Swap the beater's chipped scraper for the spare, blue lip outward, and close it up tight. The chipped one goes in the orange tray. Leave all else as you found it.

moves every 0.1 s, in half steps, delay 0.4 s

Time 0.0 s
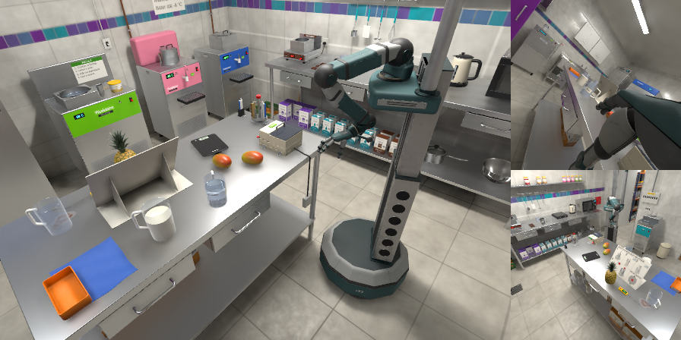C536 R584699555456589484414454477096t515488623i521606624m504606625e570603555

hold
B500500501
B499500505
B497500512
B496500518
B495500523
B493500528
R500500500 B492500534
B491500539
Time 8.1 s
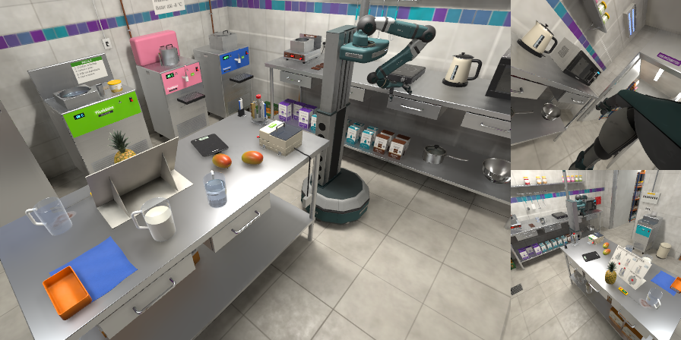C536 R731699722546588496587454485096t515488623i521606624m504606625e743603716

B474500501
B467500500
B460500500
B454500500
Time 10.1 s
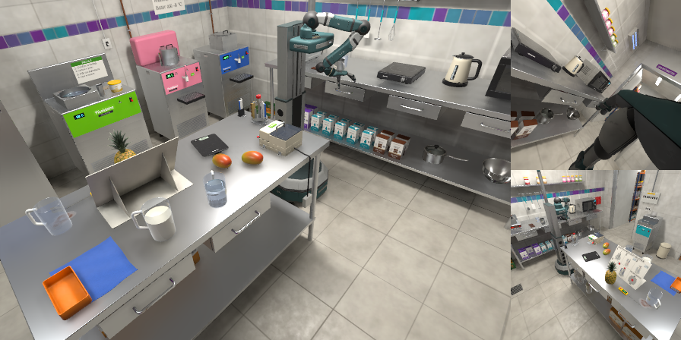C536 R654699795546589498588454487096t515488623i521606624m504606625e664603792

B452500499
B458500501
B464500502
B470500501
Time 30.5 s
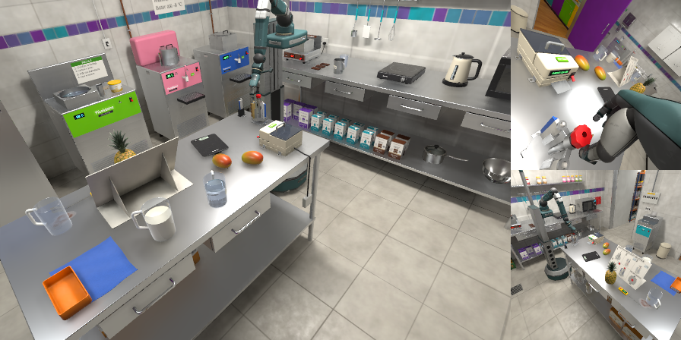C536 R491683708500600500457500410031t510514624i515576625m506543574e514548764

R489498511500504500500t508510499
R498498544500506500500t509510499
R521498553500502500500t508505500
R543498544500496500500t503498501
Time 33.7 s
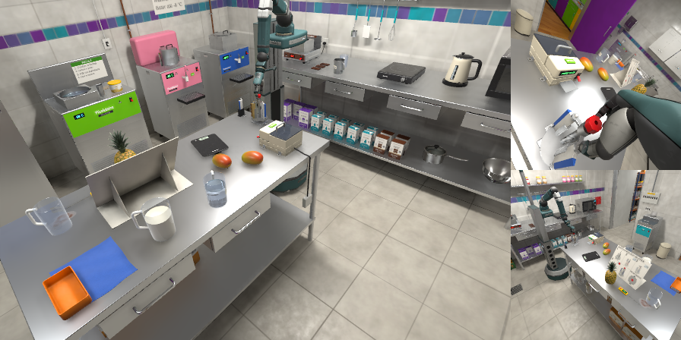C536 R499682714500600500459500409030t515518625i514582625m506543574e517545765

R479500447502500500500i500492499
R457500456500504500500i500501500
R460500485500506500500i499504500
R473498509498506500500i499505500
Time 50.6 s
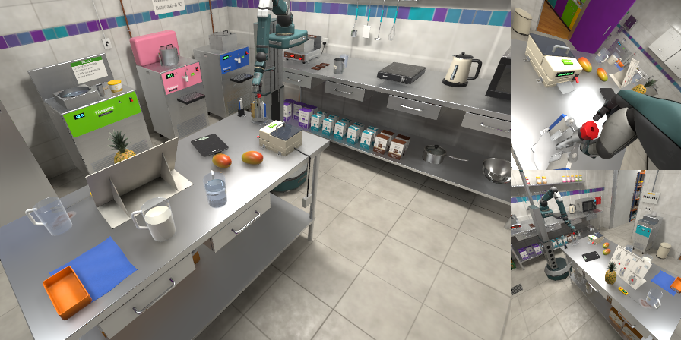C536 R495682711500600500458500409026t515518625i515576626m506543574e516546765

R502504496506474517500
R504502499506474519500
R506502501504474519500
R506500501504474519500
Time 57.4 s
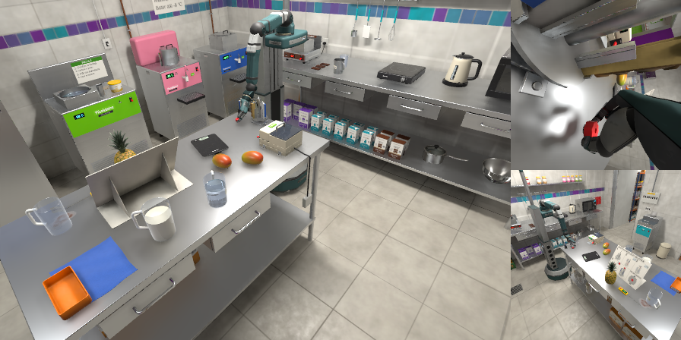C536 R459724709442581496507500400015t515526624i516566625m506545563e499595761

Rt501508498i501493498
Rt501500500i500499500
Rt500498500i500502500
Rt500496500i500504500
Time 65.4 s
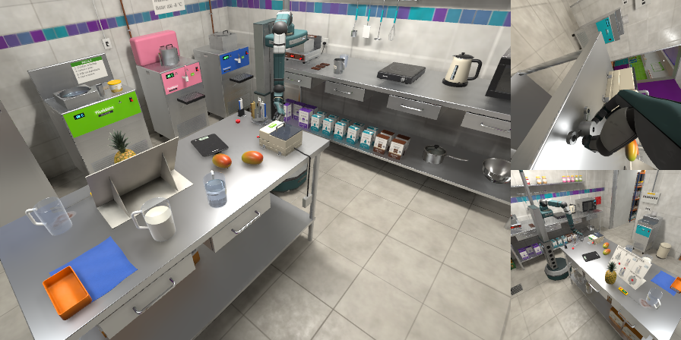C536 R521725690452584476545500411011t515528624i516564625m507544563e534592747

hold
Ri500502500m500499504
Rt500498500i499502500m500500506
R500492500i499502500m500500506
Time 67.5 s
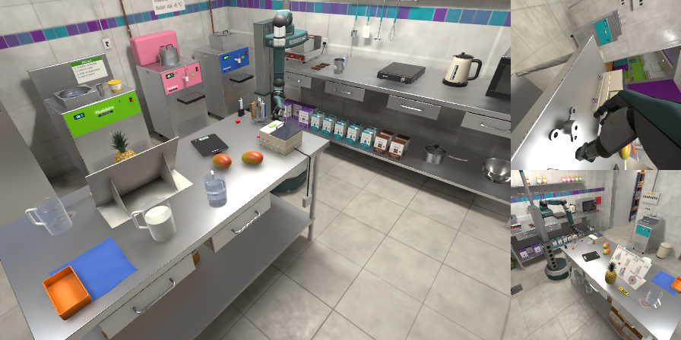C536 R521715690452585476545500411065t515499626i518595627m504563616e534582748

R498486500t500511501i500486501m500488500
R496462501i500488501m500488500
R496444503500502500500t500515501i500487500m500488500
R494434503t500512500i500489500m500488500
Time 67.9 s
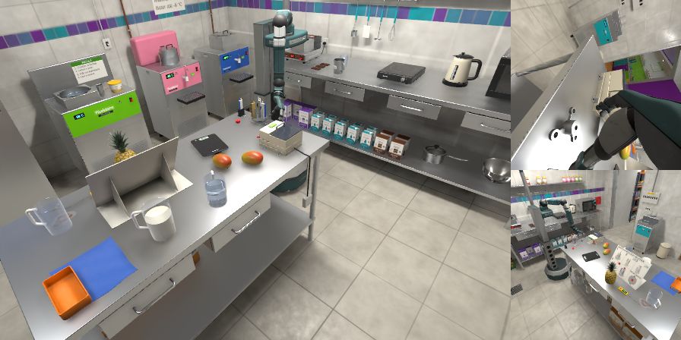C536 R521715690452584476545500411096t515488623i521606624m504601625e534582748

R494430503t500512500i500488500m500488500
R492430503t500513500i500487500m500488500
R492430503500502500500t500512500i500488500m500488500
R491432505t500511500i500488500m500488500
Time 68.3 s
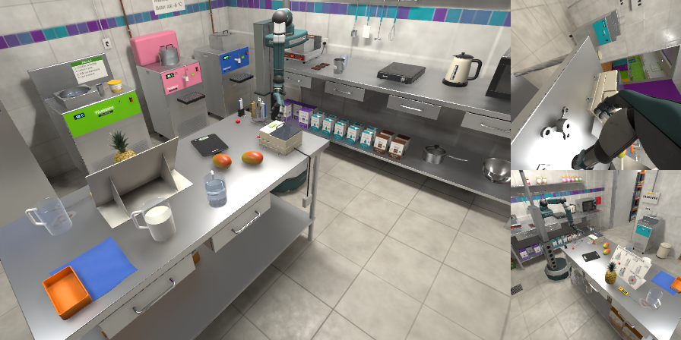C536 R521706690452584476544500410076t515501624i521592625m504592625e534572749

R489434507t500509500i500490500m500489500
R483440508500502502500t500509500i500495500m500495500
R470454514500504502500t500501500
R455474522500508502500t501506499i500494499m500497499
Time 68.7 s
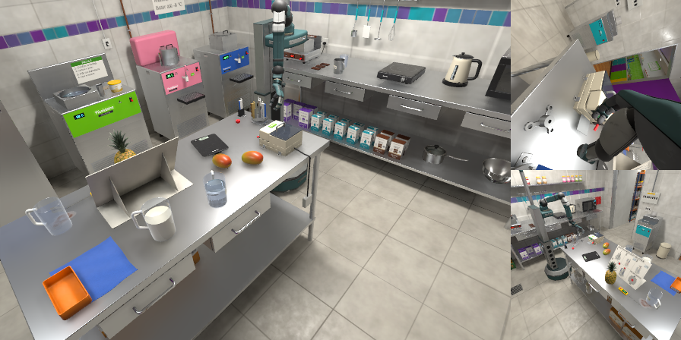C536 R520692691452584476544500410049t515514624i521578625m504578625e533561752

R444490527500510502500t500502500i500498500m500499500
R440498531500512502500t501509498i500494499m500497499
R437500532499512504500t500502500i501500500m500499500
R435502534498512504500t500499500i500502500m500501500
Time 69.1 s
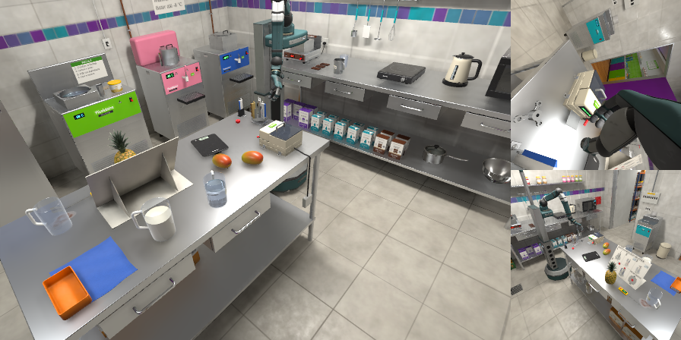C536 R516680693450584477542500409030t515524625i521569625m505569625e532550757

R435504532499512504500
R437510532499512504500
R446524527499510504500
R459544521500508502500
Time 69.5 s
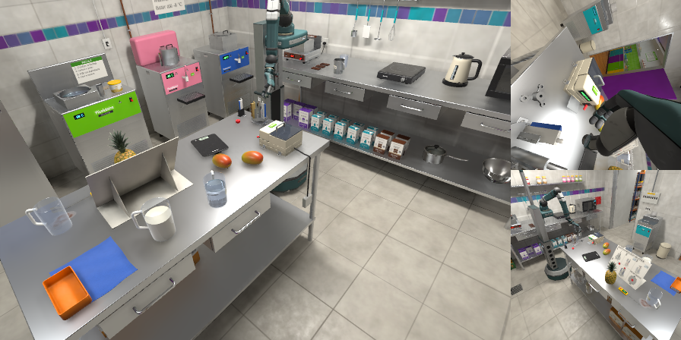C536 R504678700447583481534500406021t516529623i521564625m505567625e526548760

R472556513
R485560506500502502500
R494556503
R500546502
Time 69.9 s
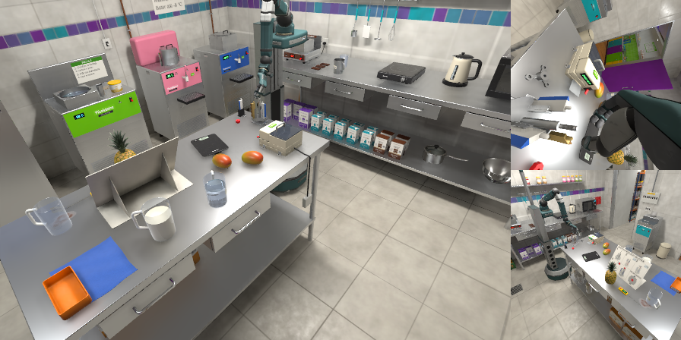C536 R491681706444581484527500404027t515526624i521568625m505568625e518551761

R500528502
R502512500
hold
hold
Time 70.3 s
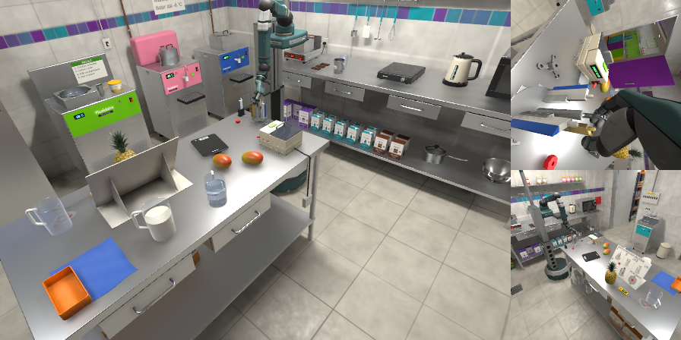C536 R487695708443581486524500403027t515526624i521568625m505568625e514564757

hold
Rt500504500i500496500m500496500
hold
Rm500496500
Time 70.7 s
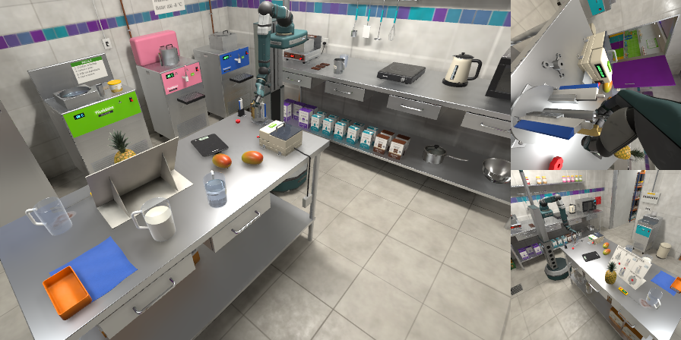C536 R488697708443581486524500403027t515526624i521568625m505568625e514565757

Rt500503500i500496500m500495500
Rt500503500i500496500
Ri500496500m500495500
Rt500503500i500496500m500495500
Rt499503500i500496500m500495500
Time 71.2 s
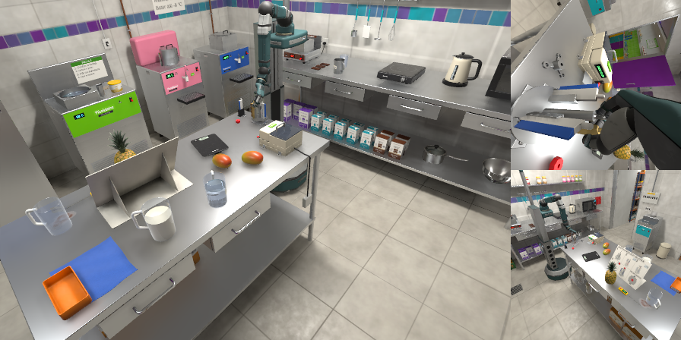C536 R488697708443581486524500403020t516530624i521564625m505564625e514565757

Rt499503500i500496500m500495500
Rt500503500i500495500m500495500
Rt500504500i500495500m499500500
Rt500499500i500495500
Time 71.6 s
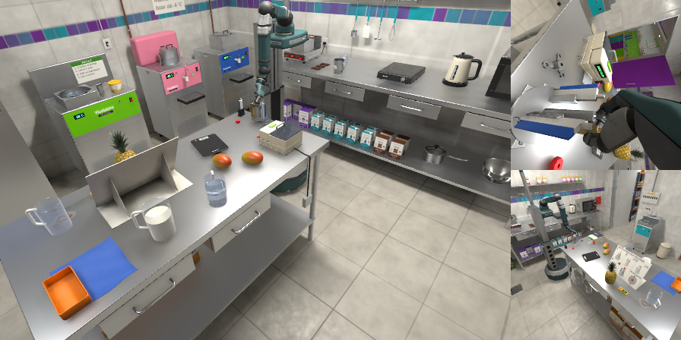C536 R488697708443581486524500403010t516533624i521558625m505558625e514565757

Rt501508498i500495498m500496498
Rt503525489i499484492m501490495
Rt505539479i498475485m501485492
Rt506541476i498473484m501485492
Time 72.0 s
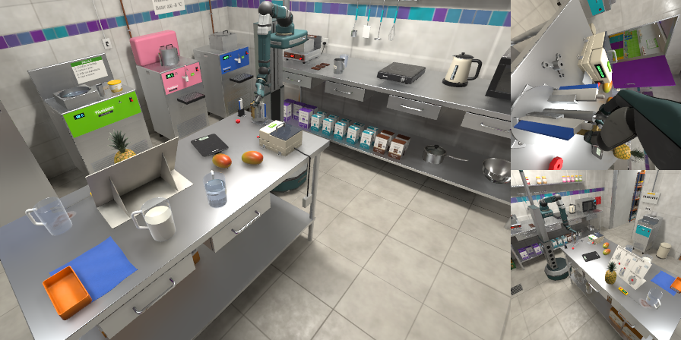C536 R488697708443581486524500403006t515535624i521555626m504556626e514565757

Ri498473484
hold
hold
hold
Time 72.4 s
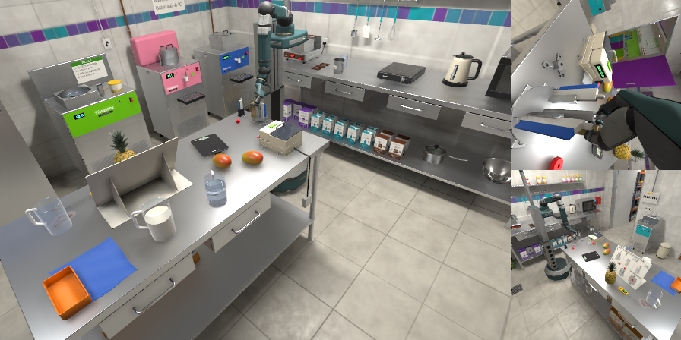C536 R488697708443581486524500403002t515537623i521554625m503554625e514565757

R498482500
R498462500
R498440502
R500424502
R500408500
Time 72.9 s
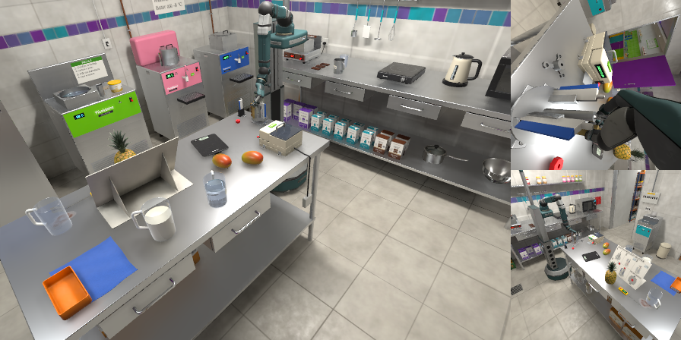C536 R488697708443581486525500403001t515538623i521554625m501554625e514565757

R498398500
R498394502
R502400502
R510422497500498500500
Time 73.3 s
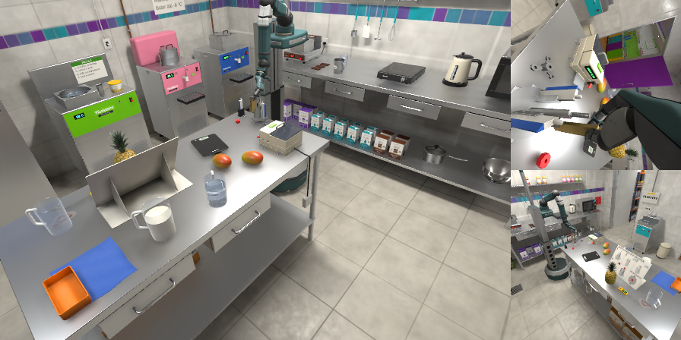C536 R488683708443581486525500403001t515537623i521554625m501553625e515555760

R523444495500496500500
R542466489500492500500
R560482485500486500500
R581494480502482500500t505540477i498472484m504485492
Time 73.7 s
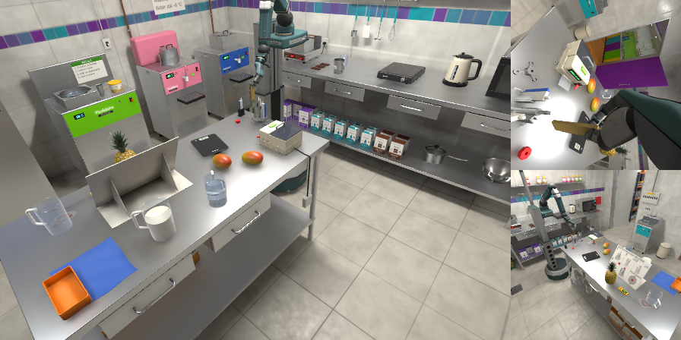C536 R488661708443581485525500403001t515538623i521554625m501553624e520536771

R598500478500478500500
R607502481500478500500
R609500486500478498500
R610500490500478498500
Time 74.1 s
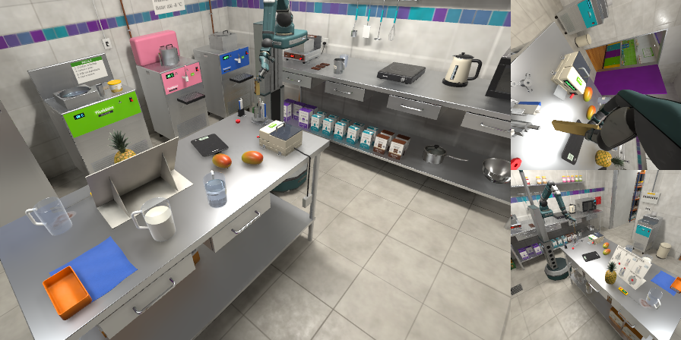C536 R499655706444581481532500405001t515538623i521554625m501553624e526529775

R611500496500476500500
R611500500500476500500
R611500502500476500500
R608500508500476500500
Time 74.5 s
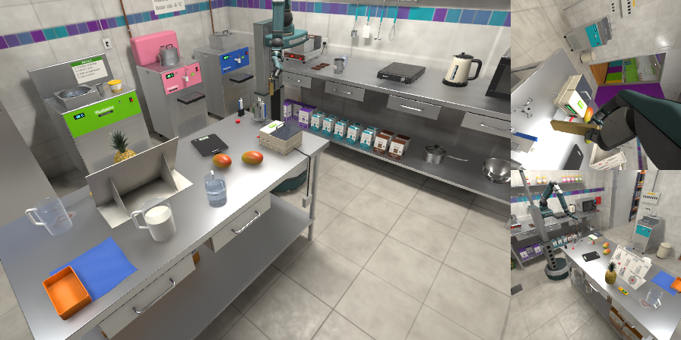C536 R521655701448581472547500412001t515538623i521554625m504554625e536529773

R603500515500478498500
R593500516500480498500
R579500514500482498500
R565500512500486500500
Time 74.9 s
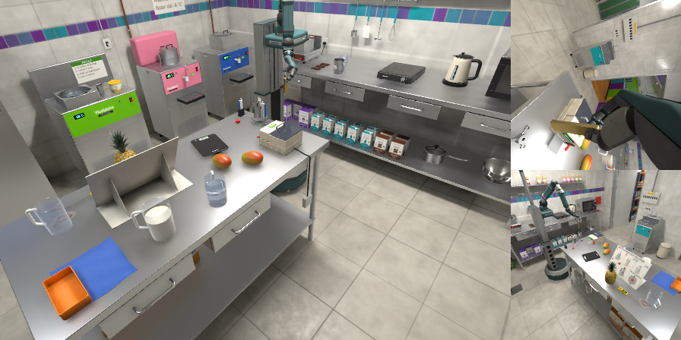C536 R543655701454581463562501422001t515538623i521554625m504554625e546528773

R553500511500488500500
R531500506
R514500502
R504500501500500498500
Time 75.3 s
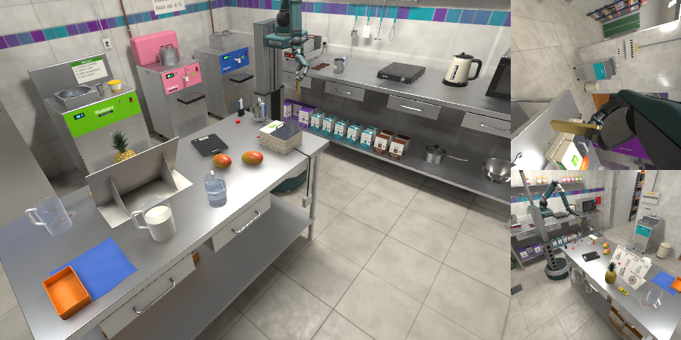C536 R562655704459581458573500431001t515538623i521554625m504554625e555527774

hold
hold
B503500500
B509500500
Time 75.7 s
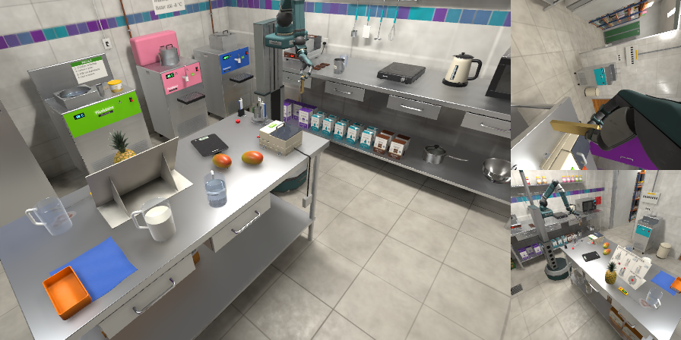C536 R567655705461581456575500434001t515538623i521554625m504554625e558527774

B515500500
B521500499
B527500499
B533500499
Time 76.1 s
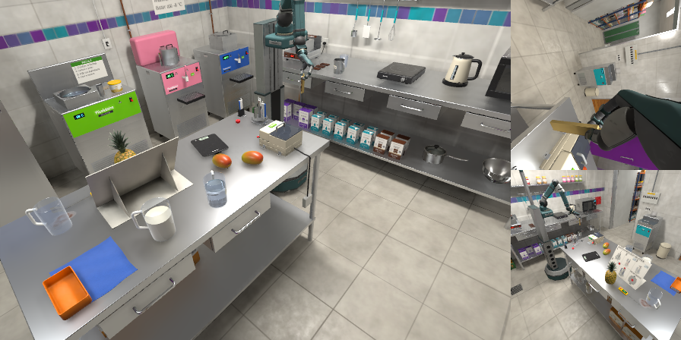C536 R568655704462581456575500434001t515538623i521554625m504554625e559527773

R500500498 B538500499
B544500499
B549500499
B553500499
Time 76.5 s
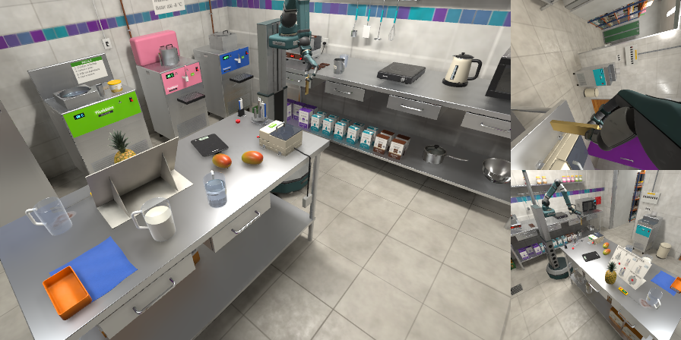C536 R575655698462581456575500434001t515538623i521554625m504554625e564527768

B557500499
B562500499
B565500498
B567500498
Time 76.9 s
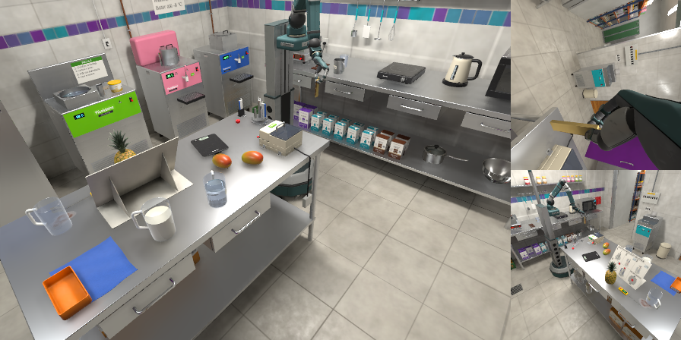C536 R591655683461581456575500434001t515538623i521554625m504554625e582527752

B570500498
B572500498
B573500498
B573500498
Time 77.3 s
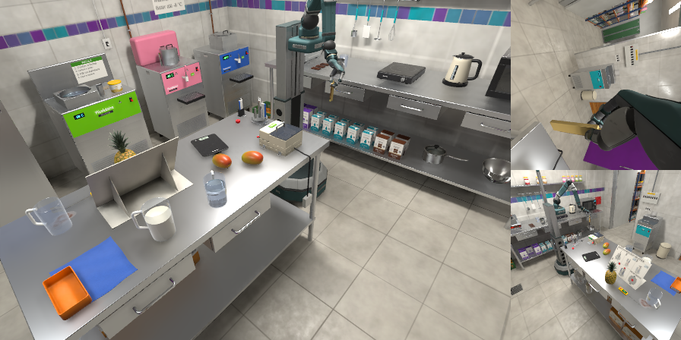C536 R609655666461581456575500434001t515538623i521554625m504554625e597527738

B574500498
B575500498
B573500498
B572500498
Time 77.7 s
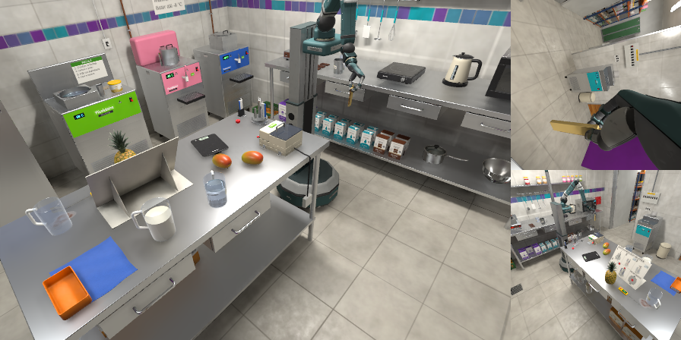C536 R631655645461581457574500433001t515538623i521554625m504554625e620527718

B570500498
B567500498
B565500499
B562500499
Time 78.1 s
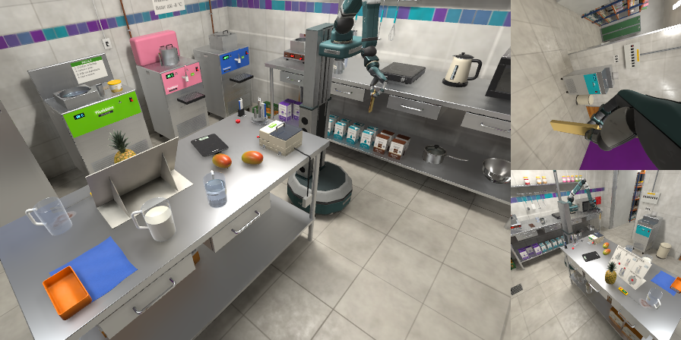C536 R656655621461581457574500433001t515538623i521554625m504554625e648527690

B558500499
B554500498
B549500499
B545500499
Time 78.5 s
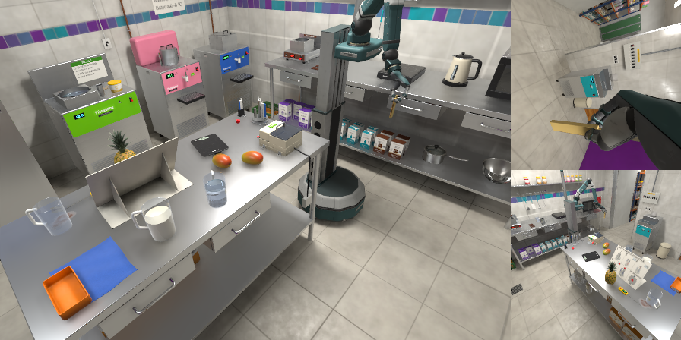C536 R674655604460581457574500432001t515538623i521554625m504554625e664527676

B539500499
B534500499
B528500499
B522500500
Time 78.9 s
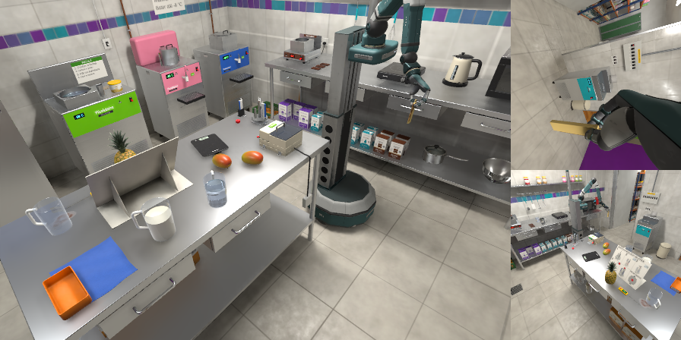C536 R690655588460581457574500432001t515538623i521554625m504554625e681527659

B515500500
B509500500
B504500499
B504500496
